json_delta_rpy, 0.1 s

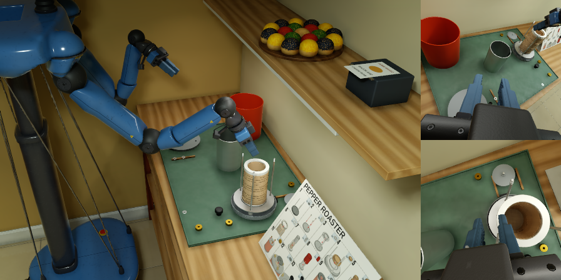R 698 -431 242, 51 -6 -86, -14 -99 -1, 25. L 502 53 374, 61 -58 -55, -62 -78 13, 28. Base. Camera 157 -1654 1156, 24 80 -55, 96 -28 1

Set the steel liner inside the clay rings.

{"right": {"position": {"x": -2.8, "y": 19.3, "z": -1.4}, "rotation": {"roll": -0.1, "pitch": -0.9, "yaw": 0.6}, "grip": 0.30}}
